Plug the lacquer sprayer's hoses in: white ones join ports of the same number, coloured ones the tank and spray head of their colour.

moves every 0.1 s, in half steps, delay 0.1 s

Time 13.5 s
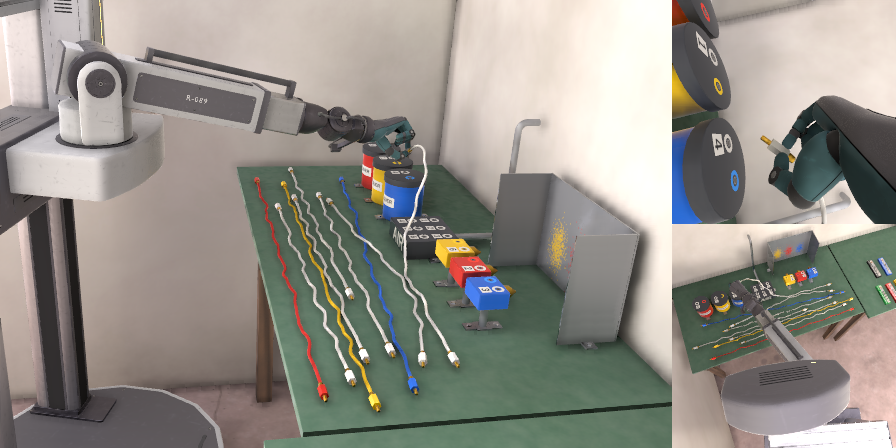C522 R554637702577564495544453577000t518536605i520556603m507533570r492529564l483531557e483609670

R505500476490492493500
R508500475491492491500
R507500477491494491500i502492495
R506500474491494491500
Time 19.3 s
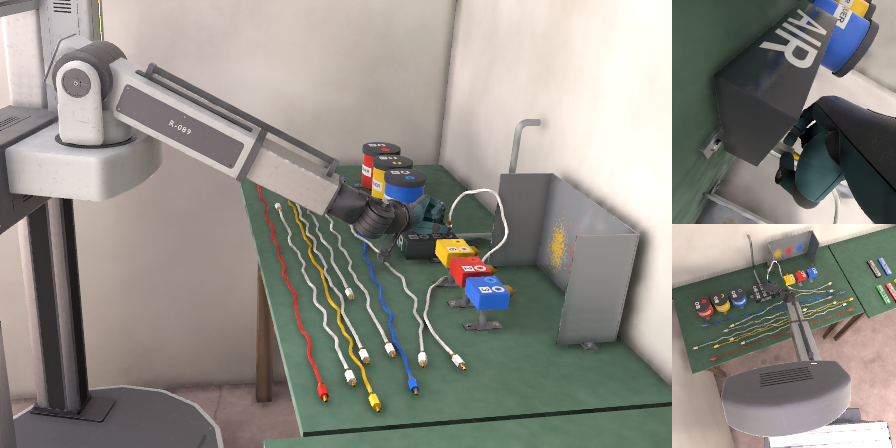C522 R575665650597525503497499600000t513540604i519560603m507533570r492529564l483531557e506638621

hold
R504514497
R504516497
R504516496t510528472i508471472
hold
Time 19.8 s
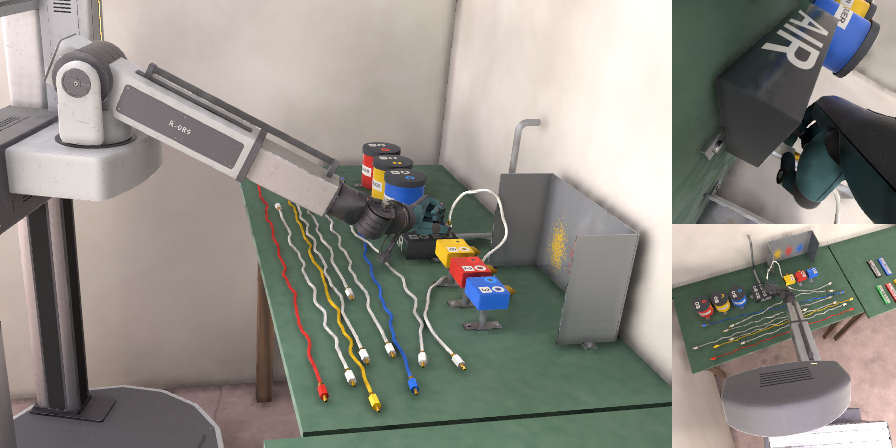C522 R575665651597525503497499600000t511541604i519560603m507533570r492529564l483531557e506639621

hold
hold
R503514495
R503516495
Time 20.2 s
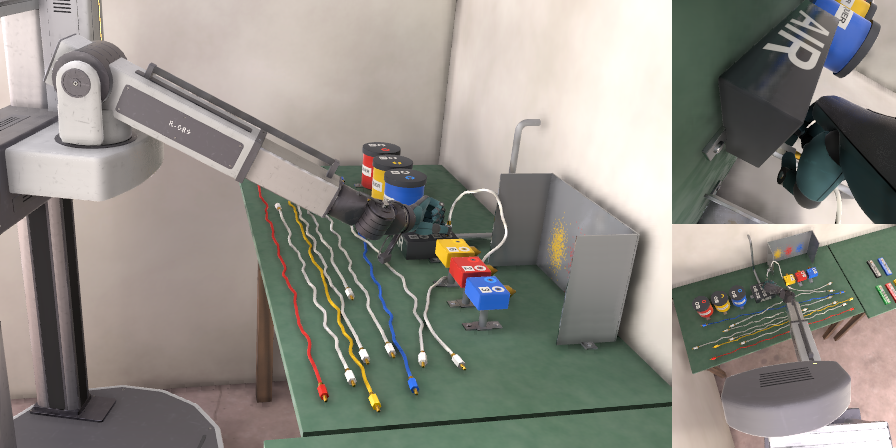C522 R575665650597525503497499600000t511541603i519560603m507533570r492529564l483531557e506639621

R503518495
hold
R504518493
hold
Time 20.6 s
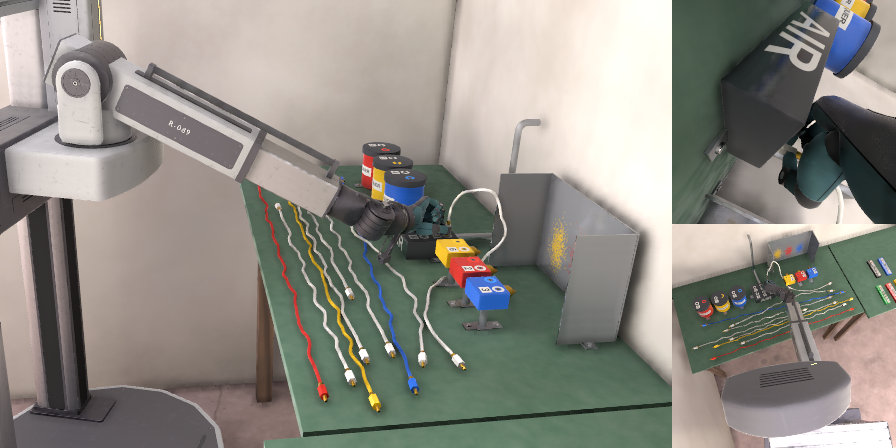C522 R575666650597525503497499600000t511541603i519561603m507533570r492529564l483531557e506639621

hold
hold
R502506496t512526475i508470473
R503500499t511523480i507473478r499500498l500500499
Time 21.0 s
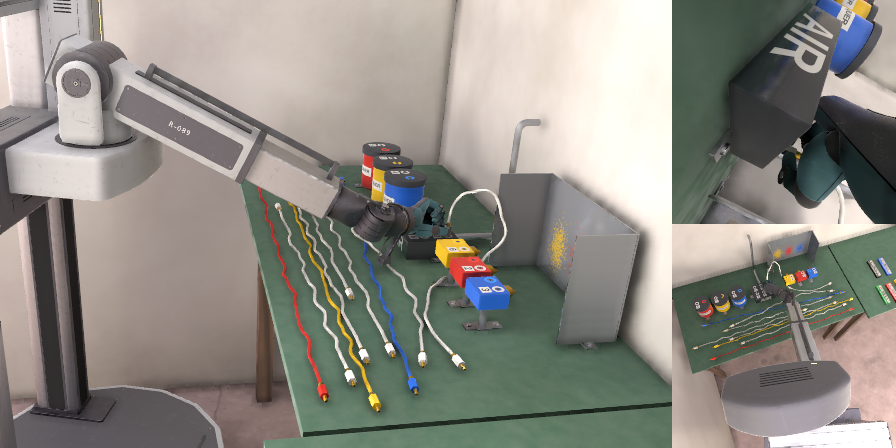C522 R575667650597525503497499600000t511541603i519561603m507533570r492529564l483531557e506640621

R504490502t510519484i506475482m500499498r500500497l500500498
R504480502t507516487i504479486l500500498
R506474501t505513491i503484491m500499498r500499497l501500498
R509472500t502510493i502489495
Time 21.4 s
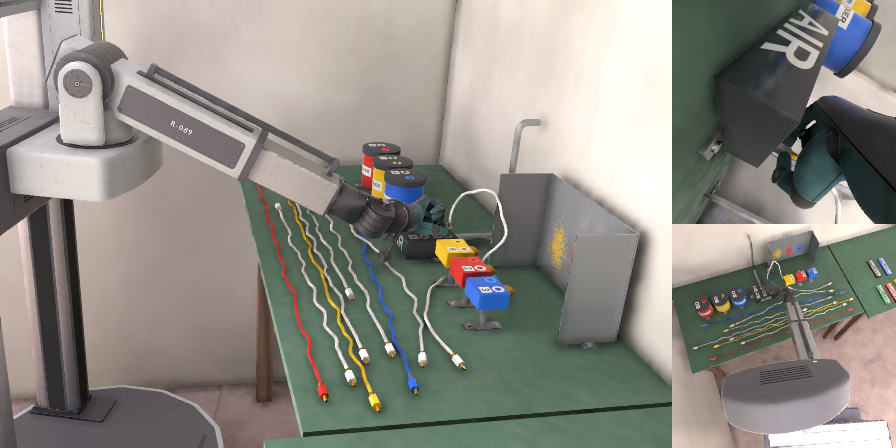C522 R575664651597525503497500600000t518538605i520558603m507532568r492528561l482531554e506637622

R507476499t500506495i501492496r499500499l501500500
Rt499506496i499493497m500501501r499501501l501501502
Rt500505497i497494497
Rt500503498m500501502r500501502l501500503
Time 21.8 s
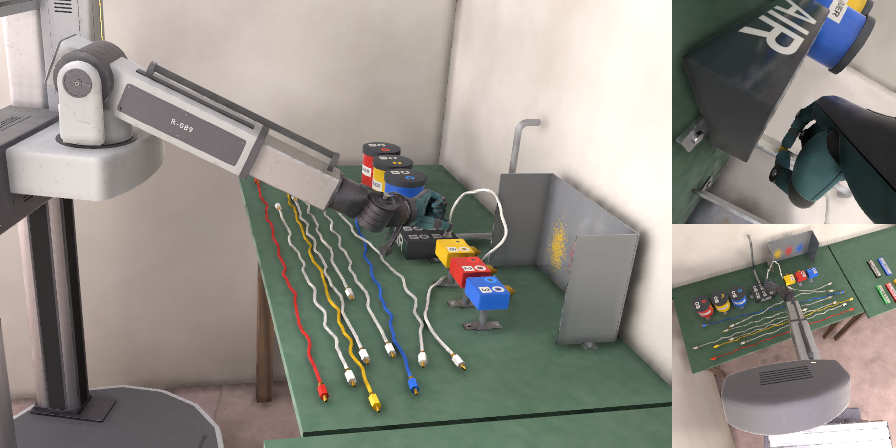C522 R576662651597525503497500600000t518538604i519556603m507532569r492528562l483531555e506635622

Ri501497499m500501503l501500504
Ri501496498m500501505r500501503l501500505
Rm500501507r499501505l501500506
Rm500501508r499501505l500500507
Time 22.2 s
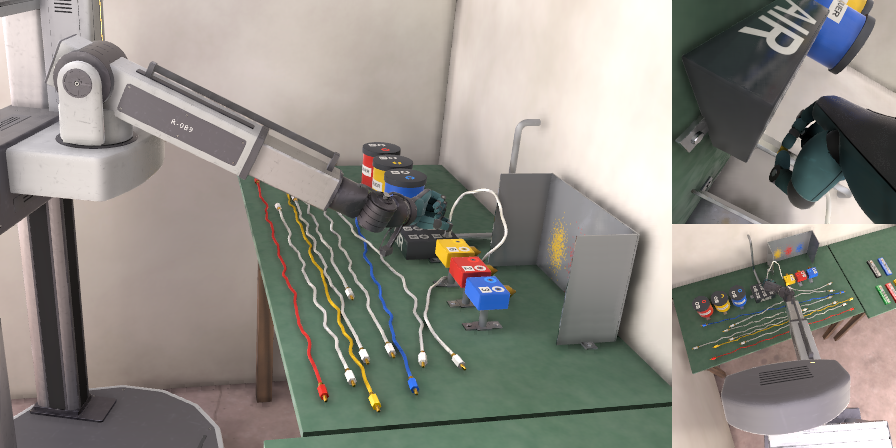C522 R576661651597525503497500600000t518538603i520556603m507533575r492530568l483531560e506635622

R504502497m500501507r499500505l500501506
R506506496r500500503l500501505
R506508496m499501503
R507510495r500500501
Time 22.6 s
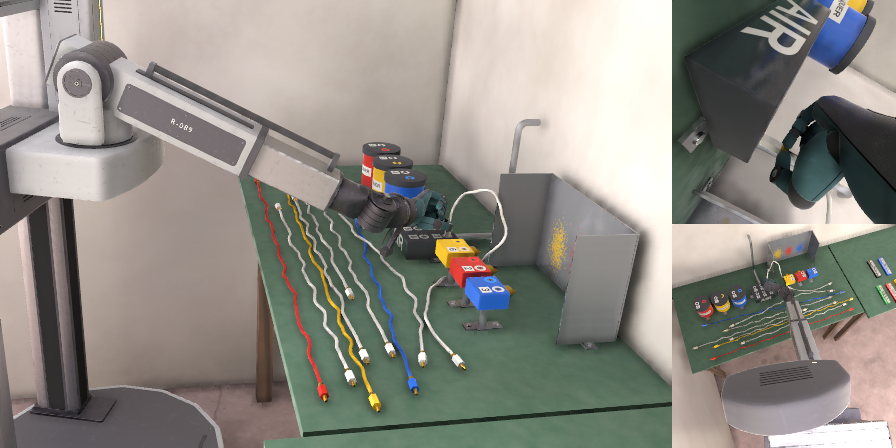C522 R576662651597524503497500600000t517538603i520556602m507534581r492530573l482531565e506636622

R508512493
R510514494
hold
hold
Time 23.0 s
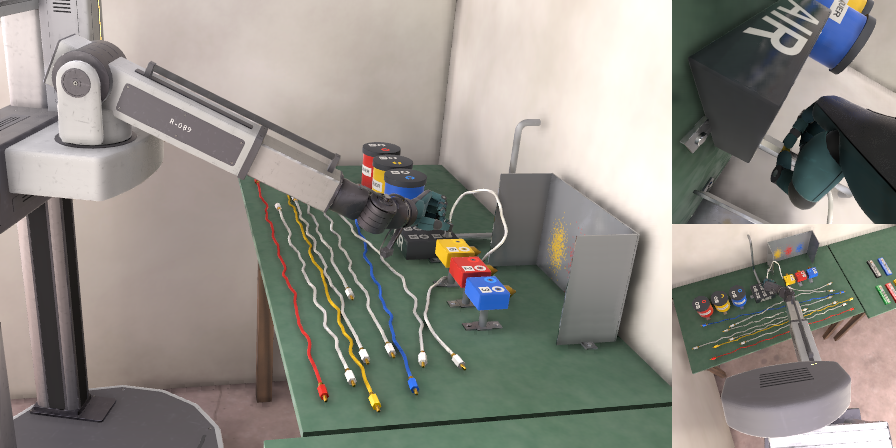C522 R576662651597525503497499600000t517539603i519557602m506534581r492530574l482531566e507636622

R507516495
R506518496
hold
R509518496
R508518493
R506518492
R504518496
R504518497
R504518500
